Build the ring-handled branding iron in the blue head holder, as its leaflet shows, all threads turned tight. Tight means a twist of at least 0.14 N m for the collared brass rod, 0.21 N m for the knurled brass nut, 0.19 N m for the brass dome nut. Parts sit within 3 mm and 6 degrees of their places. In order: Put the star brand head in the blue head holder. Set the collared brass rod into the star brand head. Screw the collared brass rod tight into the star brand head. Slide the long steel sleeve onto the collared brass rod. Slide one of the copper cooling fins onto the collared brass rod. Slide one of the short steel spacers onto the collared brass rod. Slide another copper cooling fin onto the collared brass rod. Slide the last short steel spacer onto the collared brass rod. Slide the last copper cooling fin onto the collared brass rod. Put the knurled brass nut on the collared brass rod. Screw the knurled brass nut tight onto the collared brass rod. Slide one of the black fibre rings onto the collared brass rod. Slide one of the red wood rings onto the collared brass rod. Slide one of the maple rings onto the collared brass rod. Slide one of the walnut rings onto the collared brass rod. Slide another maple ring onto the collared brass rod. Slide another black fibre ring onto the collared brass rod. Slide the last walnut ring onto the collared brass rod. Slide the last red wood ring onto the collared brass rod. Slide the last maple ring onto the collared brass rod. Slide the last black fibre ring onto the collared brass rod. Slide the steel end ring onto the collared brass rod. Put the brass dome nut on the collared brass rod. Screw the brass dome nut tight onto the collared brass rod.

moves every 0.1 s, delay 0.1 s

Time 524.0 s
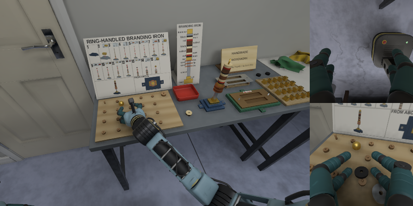C545 R471621360460542581589500545038t519473631i519527631m481527631r481473631e548618267 L399628261500600500598500520112t519566631i519434631m481434631r481566631e381553189 E488545

hold
Rt500504501i500495500m500494500r500504501
hold
Rt500505500i500495500r500504500
Rt500502500i500499500m500499500
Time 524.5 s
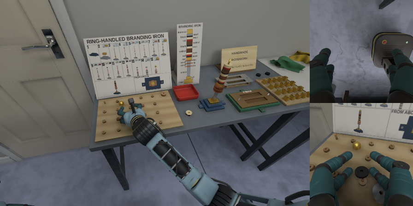C545 R471621360459542581589500545031t519476632i519523631m481523631r481474632e548618267 L399628261500600500598500520112t519566631i519434631m481434631r481566631e381553189 E488545

Rt500506498i500492498m500492498r500510498
Rt500511497i500485495m500484495r500517495
R501497501t500513495i500480493m500480492r500521493
R500491502t500497501i500504501m500502500r500502500
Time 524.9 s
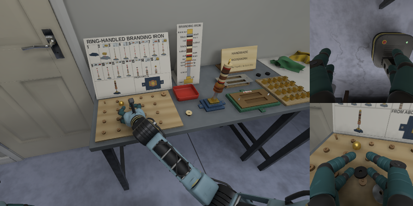C545 R471621360459542581589500545012t519485629i519513629m481518631r481478631e548618267 L399628261500600500598500520112t519566631i519434631m481434631r481566631e381553189 E488545

R499485503m500503501
R499483503m500505501r500500501
R499485503i500506502m500503501r500499501
hold
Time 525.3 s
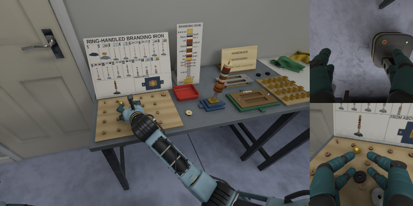C545 R470617361460542581589500545022t519480631i519519630m481520631r481480631e547618268 L399628261500600500598500520112t519566631i519434631m481434631r481566631e381553189 E488545

hold
hold
hold
R500496499501495500500t500494500i500506500m500505500r500494500
R498494498501490501500t500493500i500507500m500506500r500493500
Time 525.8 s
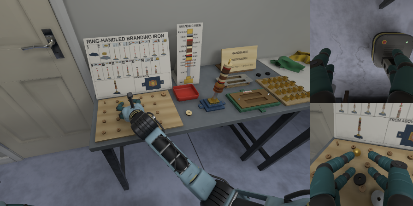C545 R470615361460542581589500545024t519480631i519520631m481521631r481480631e546617269 L399628261500600500598500520112t519566631i519434631m481434631r481566631e381553189 E488545

R498494498501486501500
R499497498501486501500e523496515
R500498499501490501500
hold
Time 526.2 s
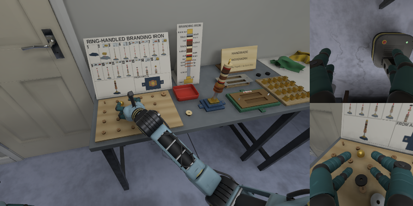C545 R469614361451541577584500554037t519473631i519526631m481526631r481474631e552616272 L399628261500600500598500520112t519566631i519434631m481434631r481566631e381553189 E488545

hold
hold
hold
hold
R502504498
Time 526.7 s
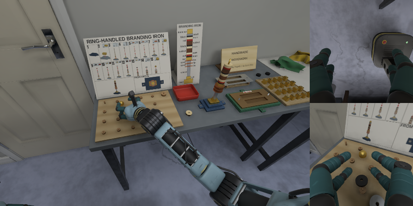C545 R469614361445540574580500560038t519473631i519527631m481527631r481473631e554616274 L399628260500600500598500520112t519566631i519434631m481434631r481566631e381553189 E488545

R503510497
R503514496
R503515496
R503514496
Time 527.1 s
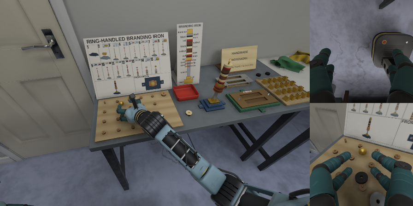C545 R469617360445540574580500560038t519473631i519527631m481527631r481473631e555617273 L399628261500600500598500520112t519566631i519434631m481434631r481566631e381553189 E488545

R503513497
R502509498
hold
R501501499
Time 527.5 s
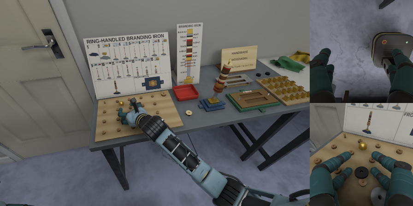C545 R470621359445540574580500560038t519473631i519527631m481527631r481473631e556617270 L399628261500600500598500520112t519566631i519434631m481434631r481566631e381553189 E488545

hold
R501501499500499499500
hold
hold
hold
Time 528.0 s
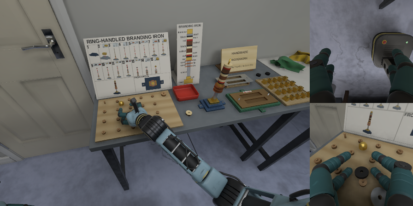C545 R470621359445540573580500560038t519473631i519527631m481527631r481473631e556617271 L399628261500600500598500520112t519566631i519434631m481434631r481566631e381553189 E488545

Rt500505500i500495500m500495500r500505500
hold
Rt500505500i500495500m500495500r500505500
Rt500504500i500496500m500496500r500506499
Ri500496499m500495499r500506498
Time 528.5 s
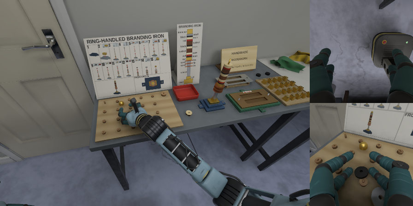C545 R470621359445540573580500560028t519478631i519522631m481522631r481474632e556617271 L399628261500600500598500520112t519566631i519434631m481434631r481566631e381553189 E488545

Rt500509497i500485495m500484495r500518494
Rt500516494i500475490m500475489r500528489
Ri500478490m500476489r500527489
R501497501t500493503i500510504m500502501r500503501
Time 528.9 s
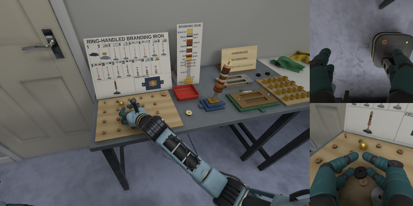C545 R470621359445540573580500560000t519491627i519505625m481518630r481478630e556617271 L399628261500600500598500520112t519566631i519434631m481434631r481566631e381553189 E488545

R500491502
R499485503r500504500
R498482502r500504500
R499485501m500499500r500504500
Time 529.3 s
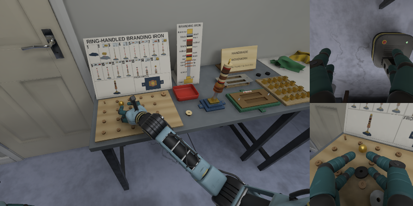C545 R469619360445540573580499560019t519482631i519516630m481521632r481478632e555617272 L399628261500600500598500520112t519566631i519434631m481434631r481566631e381553189 E488545

Rr500504499
Rm500498499r500504499
Rm500497499r500504499
R501499500m500496499r500504499
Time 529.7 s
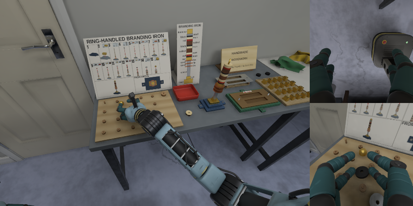C545 R469615360445541573580499560022t519481631i519519631m481522632r481480632e555616273 L399628261500600500598500520112t519566631i519434631m481434631r481566631e381553189 E488545

hold
R501497500m500495499
R501488499e500497505
R503475499m500494499e500496509
R511462501500501501500r500504498e503494513
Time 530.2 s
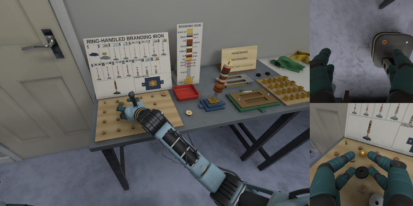C545 R469613360445540573580499560022t519481631i519519631m481522632r481480632e554616274 L399628260500600500598500520112t519566631i519434631m481434631r481566631e381553189 E488545

R523454503m500494498
R538455505501501502500m500494498r500505498
R549460507502501503500m500494498
R556464508502502504500m500494498
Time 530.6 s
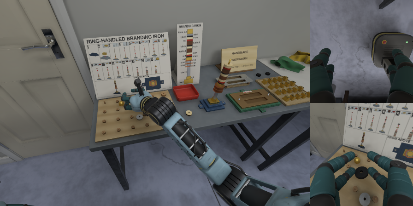C545 R475601361445540574580500559022t519481631i519519631m481521631r481479631e558614278 L399628260500600500598500520112t519566631i519434631m481434631r481566631e381553189 E488545

R559466509502502504500e538493504
R560467509501502504500m500494498
R560468509501502504500
R560467509502502504500m500493498r500506498
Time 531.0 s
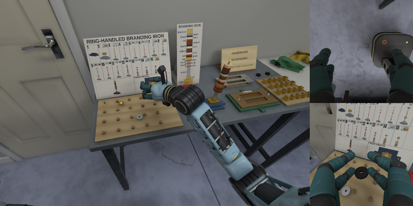C545 R494589364445536576582502558022t519481631i519519631m481520631r481479631e569612279 L399628260500600500598500520112t519566631i519434631m481434631r481566631e381553189 E488545

R561468509502502503500m500501500r500500501
R561468509502502503500m500504501r500497501
R560467509502502503500e533485499
R560467509502502504500m500503501e531484499
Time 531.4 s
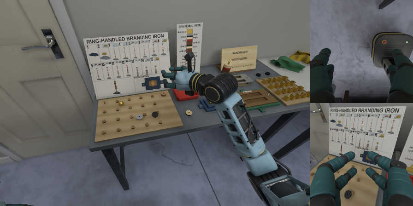C545 R517576368445532577583505556022t519481631i519519631m481517630r481482631e581608279 L399628260500600500598500520112t519566631i519434631m481434631r481566631e381553189 E488545

R560467509501502504500
R560467509501502504500
R559467508502503503500
R559467508502503503500
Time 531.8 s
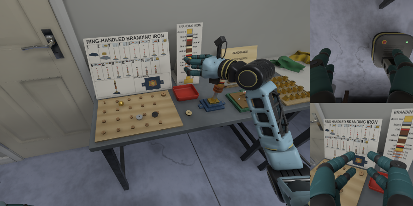C545 R534567370446529579583508555022t519481631i519519631m481519631r481481631e591603278 L399628260500600500598500520112t519566631i519434631m481434631r481566631e381553189 E488545

R559469508502502503500
R557474508502502503500
R553481508
R547489507
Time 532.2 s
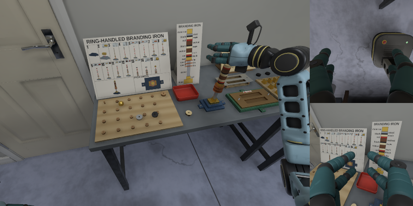C545 R556555374447525581584510553022t519481631i519519631m481519631r481481631e597598279 L399628260500600500598500520112t519566631i519434631m481434631r481566631e381553189 E488545

R540496506500501501500
R535502505
R530506504
R520509502
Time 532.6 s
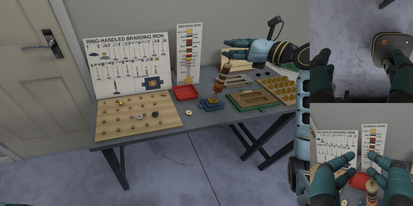C545 R570554376447524581584511552022t519481631i519519631m481519631r481481631e600596278 L399628260500600500598500520112t519566631i519434631m481434631r481566631e381553189 E488545

R511511501
R504509500
hold
hold
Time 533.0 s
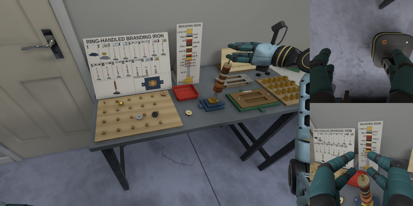C545 R574558377447524581585511552022t519481631i519519631m481519631r481481631e600597277 L399628260500600500598500520112t519566631i519434631m481434631r481566631e381553189 E488545

hold
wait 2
R506498489t500494500i500506500m500506500r500494500
R511497480t500492500i500508500m500508500r500492500
R512499470500502500500
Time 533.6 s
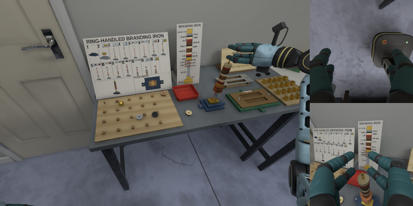C545 R574558376447524581585511552025t519479631i519520631m481520631r481480631e600597276 L399628260500600500598500520112t519566631i519434631m481434631r481566631e381553189 E488545

R505503467500504499500
R484512473500509498500
R463521481499514497500
R447527487499518497500
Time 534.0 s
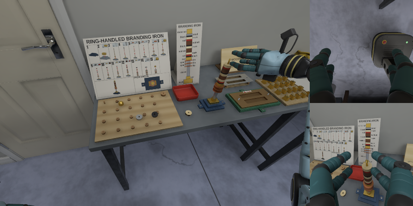C545 R574560366453525585588509546038t519473631i519527631m481527631r481473631e599602269 L399628261500600500598500520112t519566631i519434631m481434631r481566631e381553189 E488545

R442528489500519497500
R441527489500519497500
R441527489500519497500
R441527489500520497500
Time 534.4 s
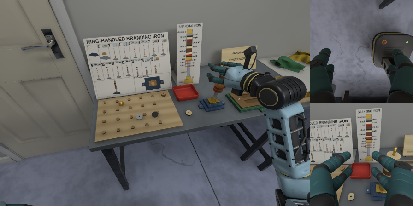C545 R555570363474528593597506525038t519473631i519527631m481527631r481473631e592609264 L399628261500600500598500520112t519566631i519434631m481434631r481566631e381553189 E488545

R442527489500520497500
R442527489500520496500
R441527489500519496500
R441527490500519496500
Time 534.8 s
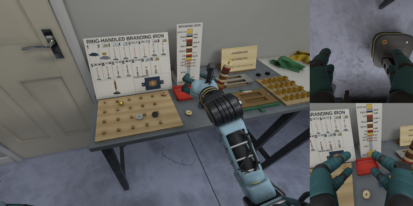C545 R536580360498529596600502501038t519473631i519527631m481527631r481473631e576616265 L399628261500600500598500520112t519566631i519434631m481434631r481566631e381553189 E488545

R441527490501519496500e442504504
R441528490501520496500e443499505
R442528490501520496500e443495506
R447530491500519497500e447492505
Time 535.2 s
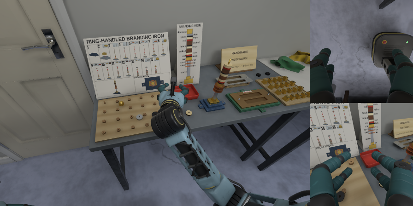C545 R516591357522529593598498478038t519473631i519527631m481527631r481473631e556619267 L399628261500600500598500520112t519566631i519434631m481434631r481566631e381553189 E488545

R454533492500517497500e457490508
R466539494500511498500e474493504
R478544495500506499500e488497499
R489541497
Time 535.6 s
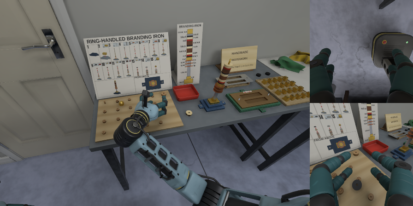C545 R503601355539527588592495461038t519473631i519527631m481527631r481473631e541616269 L399628261500600500598500520112t519566631i519434631m481434631r481566631e381553189 E488545

R496533498
R499520499
hold
R501503499
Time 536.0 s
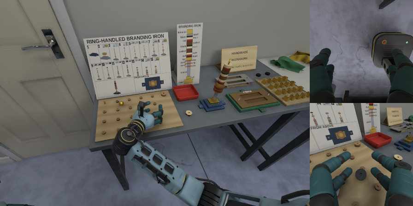C545 R499613355540527587591495459038t519473631i519527631m481527631r481473631e540616267 L399628261500600500598500520112t519566631i519434631m481434631r481566631e381553189 E488545

hold
hold
hold
R502504503500503501500
R503509506499506501500e495496510
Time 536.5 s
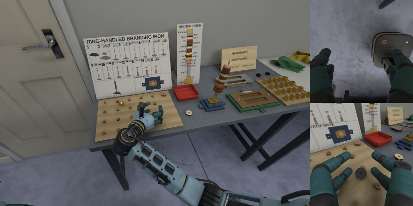C545 R499614355540528587591495460038t519473631i519527631m481527631r481473631e540616267 L399628261500600500598500520112t519566631i519434631m481434631r481566631e381553189 E488545

R503513507499506501500e496495513
R503514506500505501500e499495512
R504514505500503501500e499497505
R504512503e498499499
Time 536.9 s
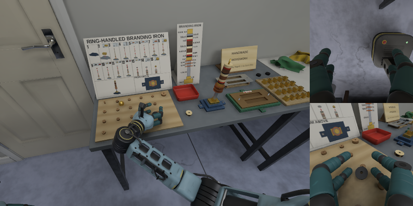C545 R500618357546528584588495454038t519473631i519527631m481527631r481473631e539615270 L399628261500600500598500520112t519566631i519434631m481434631r481566631e381553189 E488545

R503509502e498501497
hold
hold
Rr500496501
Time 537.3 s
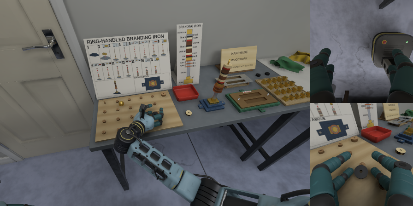C545 R501621358546529584588497453038t519473631i519527631m481527631r481476630e539615271 L399628261500600500598500520112t519566631i519434631m481434631r481566631e381553190 E488545

hold
Rr500495502
Rt500505500i500495500m500496500r500503501
hold
Rt500505500i500495500m500496500
Rt500503500i500497500m500496500
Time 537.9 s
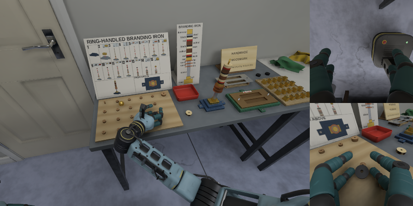C545 R501621358546529584588497453030t519477631i519523631m481524631r481479631e539615270 L399628261500600500598500520112t519566631i519434631m481434631r481566631e381553189 E488545

R502502500t500505498i500493498m500493498r500507498
Rt500510497i500485495m500485496r500515495
R501498499t500512496i500482493m500481494r500519493
R500492498t500497502i500504502m500499501r500498501e500498505
